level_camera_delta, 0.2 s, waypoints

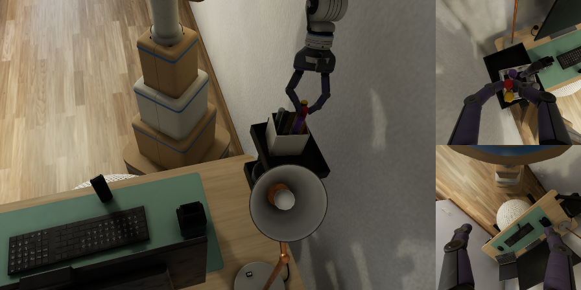R -290 387 858, 0 100 0, 87 0 -50, 126, tips 0 -74 146, 0 74 147. L 241 629 543, -4 88 -47, -100 1 9, 10, tips 0 13 145, 0 -13 146. Camera 1106, 4 83 56, 100 -4 0

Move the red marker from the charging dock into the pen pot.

R500500500500500500500 L500528500500500501490t500488495i500517492
